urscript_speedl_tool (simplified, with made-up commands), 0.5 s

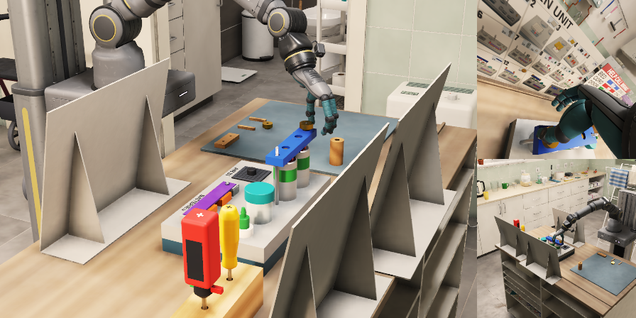R 156 508 1370, 0 100 0, 48 0 -88, 46, tips 16 9 104, 20 67 105, 5 67 105. Base. Camera 689, -1 39 92, 100 1 0

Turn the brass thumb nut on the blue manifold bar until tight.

speedl(in_tool([-0.040, 0.027, 0.000, 0.00, 0.00, 0.00]), a=5)
rq_move(128)
set_thumb([-0.007, 0.006, 0.000])
set_index([0.000, 0.000, 0.000])
set_middle([0.000, 0.000, 0.000])
set_base([0.000, 0.000, 0.000])
